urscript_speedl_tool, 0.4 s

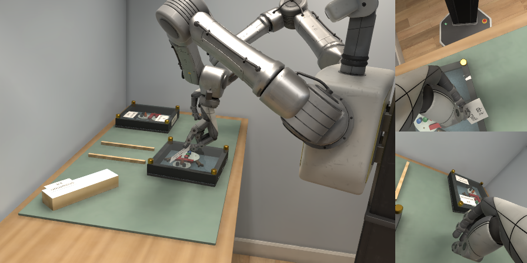R 42 516 1545, 0 100 -1, -74 1 67, 5, tips 17 40 134, 25 61 135, 7 62 136, -11 43 72. L 4 515 1235, -71 69 -12, -69 -72 -2, 0, tips 17 -44 134, 18 -56 135, 7 -48 68, -11 -47 60. Base. Camera 635, 2 35 94, 100 -6 0

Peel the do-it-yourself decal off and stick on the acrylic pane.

speedl(in_tool([0.000, 0.000, 0.000, 0.00, 0.00, 0.00]), a=5) # right
rq_move(242) # right
set_thumb([0.000, 0.000, 0.000]) # right
set_index([0.000, 0.000, 0.000]) # right
set_middle([0.000, 0.000, 0.000]) # right
set_ring([0.000, 0.000, 0.000]) # right
speedl(in_tool([-0.022, -0.107, -0.086, -0.03, -0.24, 0.28]), a=5) # left
rq_move(255) # left
set_thumb([0.000, 0.000, 0.000]) # left
set_index([0.000, 0.000, 0.000]) # left
set_middle([0.000, 0.000, 0.000]) # left
set_ring([0.000, 0.000, 0.000]) # left
set_base([0.000, 0.000, 0.000])
